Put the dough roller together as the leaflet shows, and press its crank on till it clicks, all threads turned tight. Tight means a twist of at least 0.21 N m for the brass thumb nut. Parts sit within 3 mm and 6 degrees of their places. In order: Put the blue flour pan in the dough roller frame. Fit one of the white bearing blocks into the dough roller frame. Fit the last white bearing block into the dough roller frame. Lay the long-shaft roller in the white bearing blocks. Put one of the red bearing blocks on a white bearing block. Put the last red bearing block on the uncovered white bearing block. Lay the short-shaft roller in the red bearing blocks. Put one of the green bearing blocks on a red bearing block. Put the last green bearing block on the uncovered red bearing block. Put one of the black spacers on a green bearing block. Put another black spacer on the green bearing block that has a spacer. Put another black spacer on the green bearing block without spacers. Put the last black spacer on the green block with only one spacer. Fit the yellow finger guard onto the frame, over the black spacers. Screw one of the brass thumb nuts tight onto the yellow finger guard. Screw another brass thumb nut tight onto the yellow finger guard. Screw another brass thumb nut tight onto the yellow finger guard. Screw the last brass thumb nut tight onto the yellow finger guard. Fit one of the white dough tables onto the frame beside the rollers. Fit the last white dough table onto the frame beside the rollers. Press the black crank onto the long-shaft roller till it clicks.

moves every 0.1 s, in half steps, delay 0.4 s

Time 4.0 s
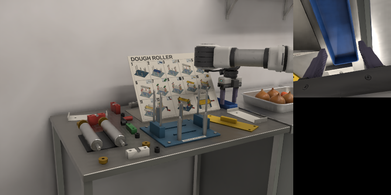C514 R600594584499600500589501546065e555527506

R500500500500500500497
hold
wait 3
R500500500500500500497
hold
R500500500500500500497
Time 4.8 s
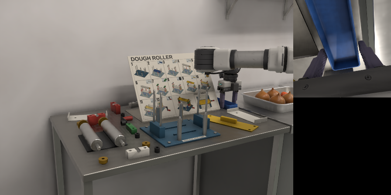C514 R600597584499600500589501546064e556530507

hold
R500500500500500500497
R500494500
R502468499
R502438499
R500416500e497454499
R500410500e500448500
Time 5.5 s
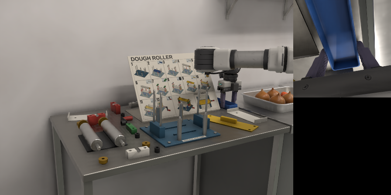C514 R600597584499600500589501546058e556530507

R500408500e502450499
R500408500e505454502
R500406500e504456499
R500406500e507456502
R500408500e510454503
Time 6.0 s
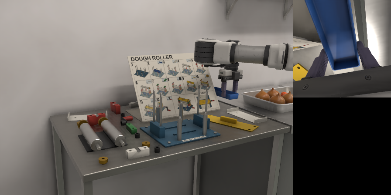C514 R600581584499600500589501546057e555521506

R503408497500498500500e511452502
R515400484500492500500e509450495
R529398464500484500500e508444486
R541410432500470500500e499444464
R543432403500454500500e491450441
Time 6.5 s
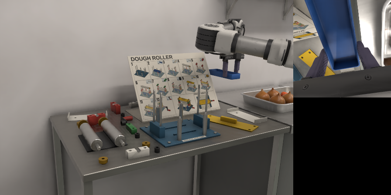C514 R600557584499600500589501546057e557509506

R530460380500442500500e483456414
R509484369499434498500e479466391
R481504368499430498500e475482369
R454516374499430498500e478500353
R429526383497434499500e486514345
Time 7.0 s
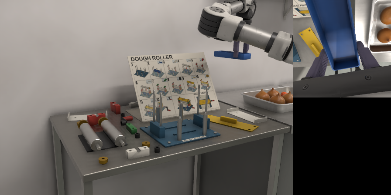C514 R608534571499600500577501564057e557495499

R412530394497438499500e496528344
R398532408500442500500e507538350
R389534419500446500500e517540362
R382534428498452501500e523540383
R378534436498456501500e527536400
